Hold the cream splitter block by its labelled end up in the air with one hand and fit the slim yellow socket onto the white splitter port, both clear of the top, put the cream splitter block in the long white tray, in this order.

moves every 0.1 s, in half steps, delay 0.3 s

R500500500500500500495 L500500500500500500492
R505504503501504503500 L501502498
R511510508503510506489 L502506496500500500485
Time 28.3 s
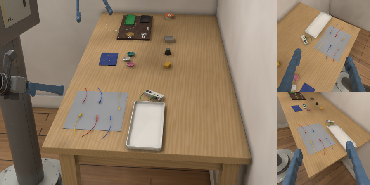C532 R424674524558553562582466453124e312667508 L455651633528579446406511468124e460629743

R523520517506520510500 L506512492498502499500
R533530522509532514495 L509518487497502501477
R540538528511540517500 L515526481497504501500
R543540530512544520494 L518532475497504501493
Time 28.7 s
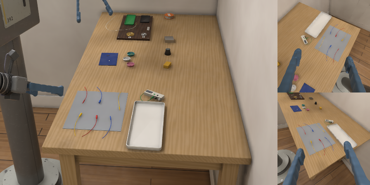C532 R426675525559554560580469449113e312668508 L455652632528579445406511468113e460630743

R545540531512544520500 L520538472496506500500
R545540531512544520495e519534515 L520542472496506500493
R545538531512544520500e526532514 L520544470496506500500
R542538532514544521495e532530512 L521546468496506500493
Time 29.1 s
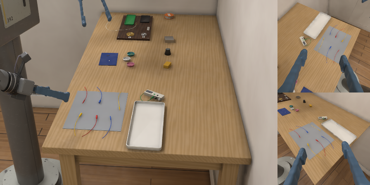C532 R434683530566558548567483428098e313673511 L458658628526578443405510470089e460634742

R542538532514544521500e536528510 L521546468496504500500
R542536532513544523494e543526509 L520546470494504499493
R542536532511544522500 L520546472494504499500
R540534531511544522495 L520548472494506499493
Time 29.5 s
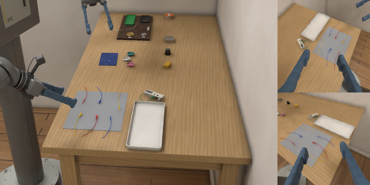C532 R440688535569562537551495414092e317678513 L461664624524577441404509473080e460640740

R540534531512544520500 L520548472496506500500
R539534530512544520495 L520548472496506500494
R539534530512544520500 L520548472496504500500
R539532530511544522494 L520548472496504500494
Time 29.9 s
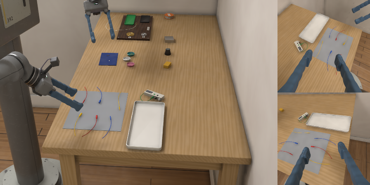C532 R447694540568569524528506404081e326682514 L464672619523575438403509475066e459646739

R537530529513544523500e578500503 L519550474496504500500
R536530530513544523495e579482492 L519550474496506500493
R536530530511542522500e577470487 L517550473496506500500
R534528530511542522494e581460484 L517550473496506500494
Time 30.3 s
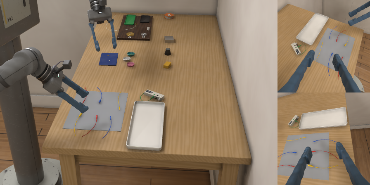C532 R453700545564575513503515401070e338685516 L467680614521574436403508478054e459651737

R534528530512542520500e584446479 L519550474496504500500
R534526530514544521495e586436478 L518550475496504500494
R533526527512544520500e589434486 L516550474496504500500
R533526527513544523495e590442498 L516550474496504500495
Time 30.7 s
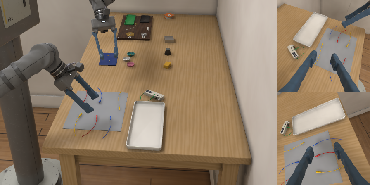C532 R459704550557582503477520405059e351680514 L470688610518573434402507481041e458657735

R531524528513544523500e590454510 L518550475496504500500
R531522530513542523494e589464520 L517550477496504500494
R530522532511542522500e586468526 L517550477496504500500
R530520532512542520495e582464528 L517552477496504498494
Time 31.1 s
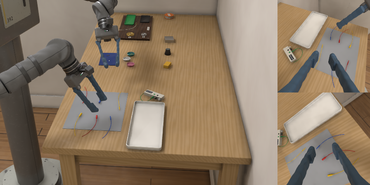C532 R465709554546589496451522416049e366670513 L473696606517571432402507483030e457662733

R530520532512544520500e580458529 L517552477496504498500
R530518529514544521494e577454530 L515552476496504500495
R530518529513544523500e575452533 L514552478496504500500
R530518529513542523495e572454536 L514552478496504500500
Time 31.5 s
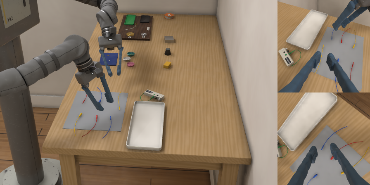C532 R470712559534594493430520432038e380664517 L476705602515570430401507486018e456666730

R529516531511542522500e570454539 L513552475
R527514530512542520495e564456541 L514550474498504499500
R527514530512544520500e560466545 L512548473498502499500
R528514528512544520500 L511546472498502499500
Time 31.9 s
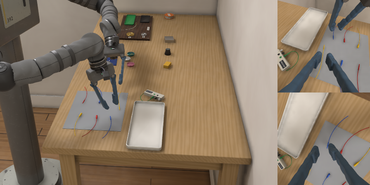C532 R475716564520598493413514452027e392657523 L478713598513568428401506488013e455671727

R527520530512542520500 L508540472
R523528533510536519500 L505534473
R517540532509528514500 L504526480
R509550530505518507497 L502518483
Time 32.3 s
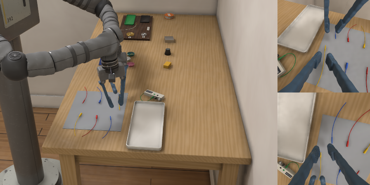C532 R479718569507600496403506476022e402652531 L480721593512567427401506489013e454675722

R503544520 L501510489
R501528512e504508509
R501512503500500500500e502498501 L501502498
hold
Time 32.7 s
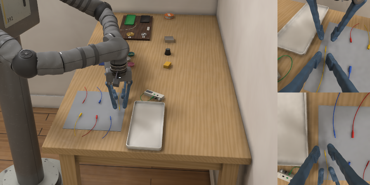C532 R481725574500600500401500489019e406656538 L480725590512567427401506489013e454677719

R500500500
hold
hold
hold
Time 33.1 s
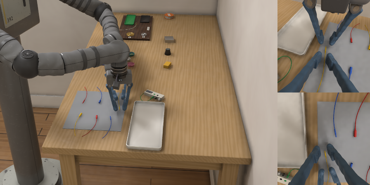C532 R481726574500600500401500489019e406656538 L481725590512567427401507489013e454677719

R499504502500500500497 L503500490
R500508504500498500496 L509502480
R499512506 L514506469499498502500
R498516508 L519510465
R499518506500498500500 L515512472
R498518504 L509512482
R499514502 L504512493
